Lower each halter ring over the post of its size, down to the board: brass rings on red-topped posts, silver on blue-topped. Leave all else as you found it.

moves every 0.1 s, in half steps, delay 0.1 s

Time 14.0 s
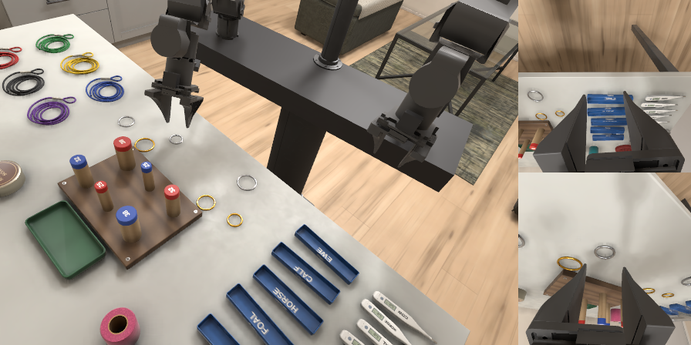C548 R470634395490587451598499478046 L576607356485597482579500438048

R490512472
R497542502506496501500
R501550516509498499500
hold
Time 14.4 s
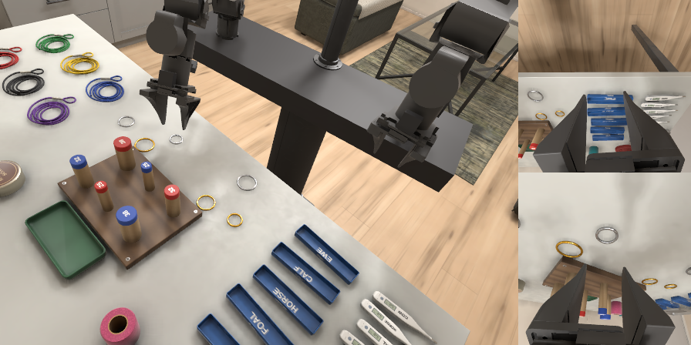C548 R469634391489586450598500478046 L576607356485597482579500438048

R501534516507498500500
hold
hold
R499536506500500500500
R498550504
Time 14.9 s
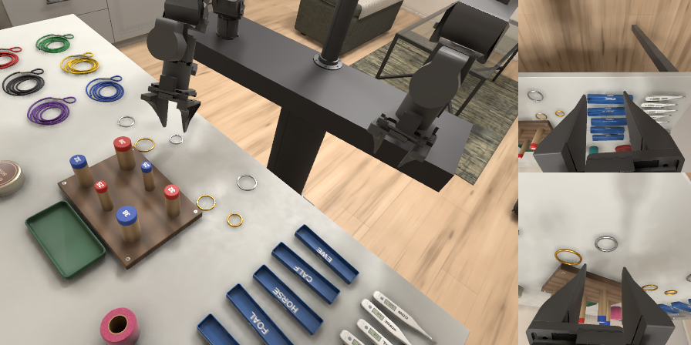C548 R469636392489586451598500478046 L576607356485597482579500438048

R499564506
R501570512
R502562513
R502548510502500499500
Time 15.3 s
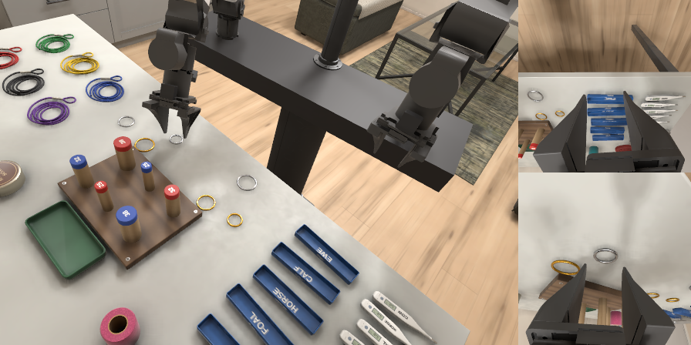C548 R469643393490587452598500478046 L576607356485597482579500438048

R501536504
R501530502500500500500
R501532504
R500534507503500500480
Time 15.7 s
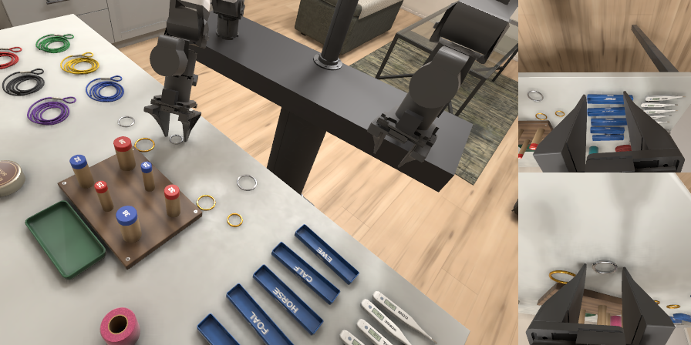C548 R470644393490587451598500478046 L576607356485597482579500438048

R500536507
hold
R503536515506500498500
hold
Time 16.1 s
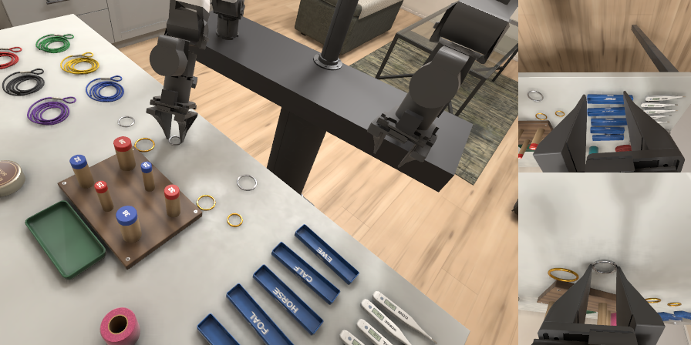C548 R469644392489585449598500478032 L576607356485597482579500438048

hold
R501490512507504500490
R501450502507508500500
R496436488513512501500
R493424469516518499500
